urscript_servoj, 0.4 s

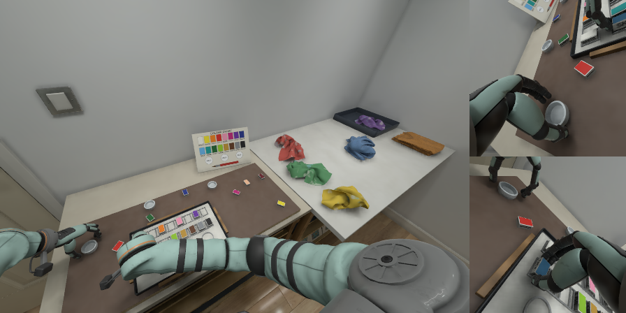R joints 41 4 -54 90 28 -103 100, 453 71 40, 5 7 -100, 100 -1 5, 28, tips 13 19 104, 18 59 105, 3 60 105. L joints 42 46 -39 80 87 -62 -4, 555 223 44, 0 0 -100, -70 71 0, 53, tips 13 -7 105, 18 -73 106, 4 -73 105. Torso joints 286. Base. Camera 114 -42 627, 67 -41 -62, -49 -87 4
servoj([0.7074, 0.0682, -0.9385, 1.5716, 0.4965, -1.7961, 1.7407]) # right
rq_move(168) # right
set_thumb([0.013, 0.019, 0.104]) # right
set_index([0.018, 0.059, 0.105]) # right
set_middle([0.003, 0.060, 0.105]) # right
servoj([0.7256, 0.7983, -0.6730, 1.3945, 1.5124, -1.0778, -0.0703]) # left
rq_move(87) # left
set_thumb([0.013, -0.007, 0.105]) # left
set_index([0.018, -0.073, 0.106]) # left
set_middle([0.004, -0.073, 0.105]) # left
set_torso([0.286])
set_base([0.000, 0.000, 0.0000])

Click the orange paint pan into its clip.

servoj([0.7309, 0.0229, -0.9142, 1.5082, 0.5416, -1.8712, 1.7155]) # right
rq_move(217) # right
set_thumb([0.013, 0.028, 0.102]) # right
set_index([0.018, 0.053, 0.104]) # right
set_middle([0.003, 0.055, 0.104]) # right
servoj([0.7211, 0.7864, -0.6764, 1.3808, 1.5007, -1.0647, -0.0810]) # left
rq_move(85) # left
set_base([0.000, 0.000, -0.0005])
